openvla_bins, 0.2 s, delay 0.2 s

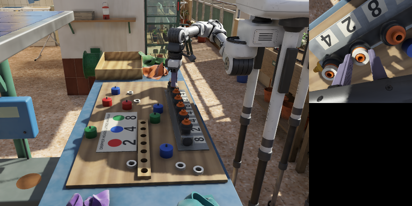R 95 -97 1251, 0 91 42, -26 40 -88, 31. Base. Camera 548, 0 -91 -42

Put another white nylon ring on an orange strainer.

128 128 128 128 128 128 106 128 128 128
